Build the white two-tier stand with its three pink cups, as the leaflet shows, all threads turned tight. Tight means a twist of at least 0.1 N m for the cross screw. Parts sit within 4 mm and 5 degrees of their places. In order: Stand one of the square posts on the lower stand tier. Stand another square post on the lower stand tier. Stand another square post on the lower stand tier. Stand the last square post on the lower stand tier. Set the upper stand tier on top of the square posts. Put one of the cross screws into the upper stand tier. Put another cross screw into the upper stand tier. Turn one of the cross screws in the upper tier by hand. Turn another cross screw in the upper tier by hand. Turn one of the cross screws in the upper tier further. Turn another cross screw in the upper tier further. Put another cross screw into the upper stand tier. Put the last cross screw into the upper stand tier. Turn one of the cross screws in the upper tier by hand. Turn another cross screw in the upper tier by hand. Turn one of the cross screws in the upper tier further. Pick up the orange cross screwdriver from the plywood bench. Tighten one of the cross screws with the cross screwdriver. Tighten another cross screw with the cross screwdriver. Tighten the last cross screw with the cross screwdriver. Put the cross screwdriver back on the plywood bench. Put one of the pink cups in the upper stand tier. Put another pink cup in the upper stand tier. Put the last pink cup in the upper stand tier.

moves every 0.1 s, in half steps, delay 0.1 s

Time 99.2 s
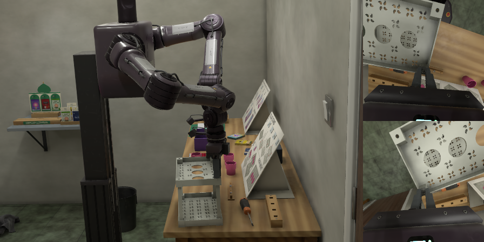C513 R524646664500600500531500595010e482557608 L524646723500600500488500599009e530522774

R500500503500522500500 L500500503500522500500
R497500503500520500500 L499500501500522500500
R497500503500520500500 L499500501500522500500e496490487
R497500503500522500500 L497500503500522500500e494480481
R500500506500522500500e494524505 L497500503500522500500e487470465
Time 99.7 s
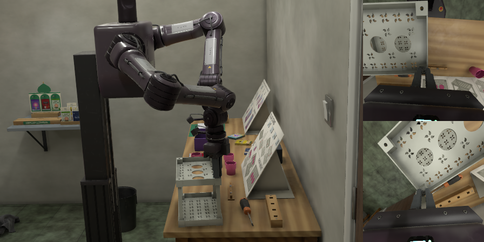C513 R524646664500600500553500585010e481557608 L524646723500600500513500599009e530519772

R498500504500518500500e478552512 L499500501500522500500e480460448
R497500500501512499511e477548510 L499500501500522500511e476460441
R497502500501506499500 L499500501500514500500e479472457
L497500503
hold
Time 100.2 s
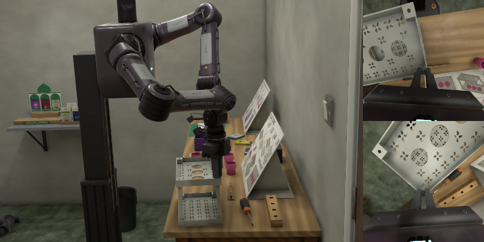C513 R524646664500600501564499577015e477565609 L524646723500600500530500596019e524510760

hold
R500500503499464499500e513482496 L499500501499466499500e516520529
R499500501499414499500e527452491 L499500501499416499500
R497500500500388500500e530442491 L497500503500388500500e526544555
R499500499500382500500 L499500501500382500500e528566572
